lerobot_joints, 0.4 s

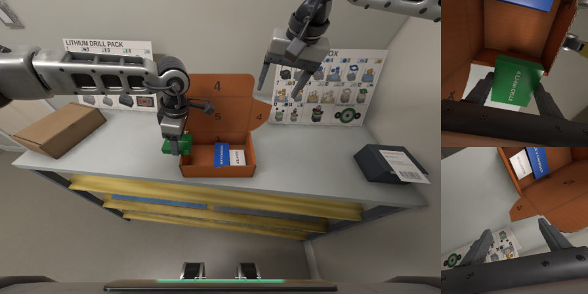R joints 111 39 -97 95 -80 86 -110, 493 -154 1117, 18 6 -98, 24 97 10, 82. L joints 97 31 -103 103 -90 88 -22, 428 133 972, 1 16 -99, -100 5 0, 69. Torso joints 450. Base. Head 0 50. Camera 117 0 1319, 64 0 -77, 0 -100 0
{"right_j1.pos": 111.2, "right_j2.pos": 38.6, "right_j3.pos": -96.7, "right_j4.pos": 95.1, "right_j5.pos": -80.0, "right_j6.pos": 86.5, "right_j7.pos": -109.5, "right_grip.pos": 75, "left_j1.pos": 96.7, "left_j2.pos": 31.2, "left_j3.pos": -103.1, "left_j4.pos": 102.9, "left_j5.pos": -90.0, "left_j6.pos": 88.1, "left_j7.pos": -22.0, "left_grip.pos": 62, "t1.pos": 450.1, "forward.pos": 0.0, "left.pos": 0.0, "turn_left.pos": 0.0, "pan.pos": 0.0, "tilt.pos": 50.0}

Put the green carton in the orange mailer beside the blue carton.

{"right_j1.pos": 110.5, "right_j2.pos": 32.8, "right_j3.pos": -91.8, "right_j4.pos": 78.1, "right_j5.pos": -74.0, "right_j6.pos": 90.2, "right_j7.pos": -133.6, "right_grip.pos": 75, "left_j1.pos": 95.1, "left_j2.pos": 18.9, "left_j3.pos": -101.1, "left_j4.pos": 93.6, "left_j5.pos": -88.2, "left_j6.pos": 89.6, "left_j7.pos": -15.9, "left_grip.pos": 61, "t1.pos": 450.9, "forward.pos": 0.0, "left.pos": 0.0, "turn_left.pos": 0.0, "pan.pos": 0.1, "tilt.pos": 49.8}
